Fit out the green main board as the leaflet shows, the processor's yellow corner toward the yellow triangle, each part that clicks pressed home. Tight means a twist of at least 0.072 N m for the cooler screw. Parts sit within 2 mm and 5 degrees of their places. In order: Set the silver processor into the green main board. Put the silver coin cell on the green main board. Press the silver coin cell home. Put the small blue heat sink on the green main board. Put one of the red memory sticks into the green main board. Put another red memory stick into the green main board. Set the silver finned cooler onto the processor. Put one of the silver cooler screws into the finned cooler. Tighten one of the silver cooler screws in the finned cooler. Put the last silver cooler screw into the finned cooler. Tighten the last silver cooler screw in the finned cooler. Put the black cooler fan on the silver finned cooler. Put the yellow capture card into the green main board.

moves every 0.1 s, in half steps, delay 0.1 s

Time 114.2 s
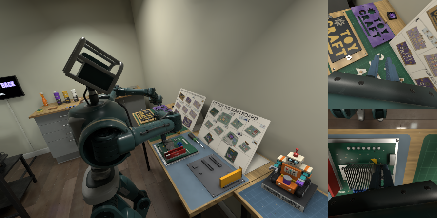C521 R483656483500600500453500588007e502584412 L478620581521575563595500468018e392568547

R502500499501604498500e501510496
R502500499501604498500
R502500499500602500500
R502500499502602501500
R502500499500604500500
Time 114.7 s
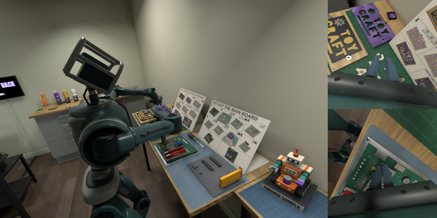C521 R484656483500600500547500588007e502586412 L478620581521575563595500468018e392568547

R502498499500604500500
R502498499500604500500
R502498501500604500500
R502498501500604500500
R502498501500602500500
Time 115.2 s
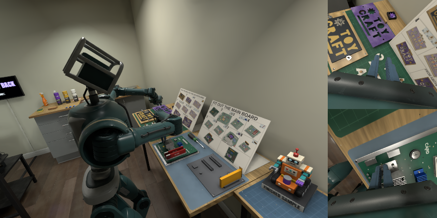C521 R484656483500600501599500510007e502588411 L478620581521575563595500468018e392568547

R502498501500602500500
R502498501500604500500
R502498501500604500500
R502498501500604500500
R502498501500604500500
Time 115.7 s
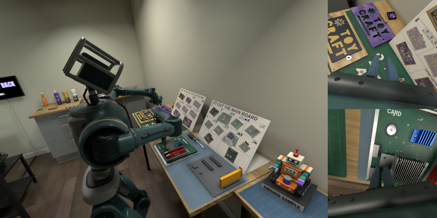C521 R484657483500600500565500424007e502590411 L478620581521575563595500468018e392568547

R500498500500604500500
R498498499502604501500
R498498499502604501500
R498498501499604502500
R499498502499604502500
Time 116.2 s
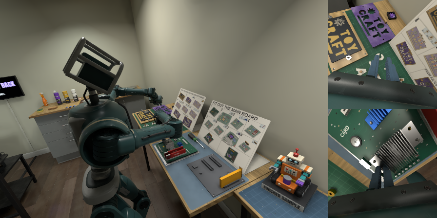C521 R484657483500600501473501404008e502592411 L478620581521575563595500468018e392568547

R499498502502604501500
R501498502502580501500
R502498501500538500500
R502498501
hold
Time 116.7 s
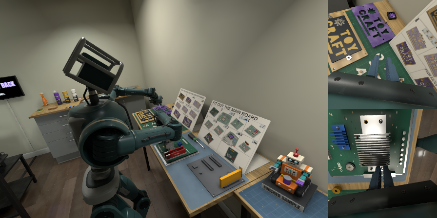C521 R484657483500600500415500448007e501594410 L478620581521575563595500468018e391568547

hold
R502498501500500500514
hold
hold
hold
R498484499
